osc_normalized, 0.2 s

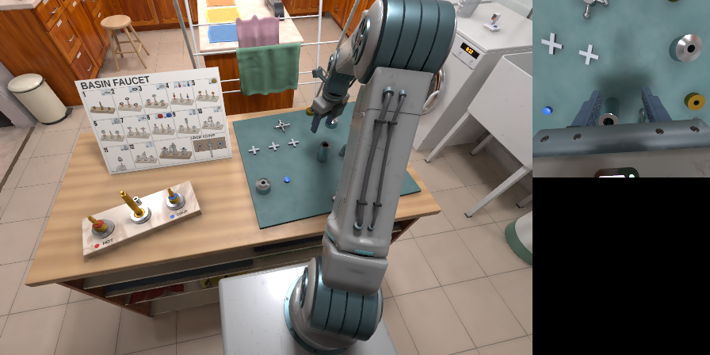R 587 -167 116, 11 5 -99, 41 -91 0, 58. Base. Camera -4 136 682, 58 -11 -80, -19 -98 0

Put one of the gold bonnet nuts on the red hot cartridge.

[0.033, -0.299, -0.028, -0.023, 0.046, 0.026, -0.05, 0.000, 0.000, 0.000]
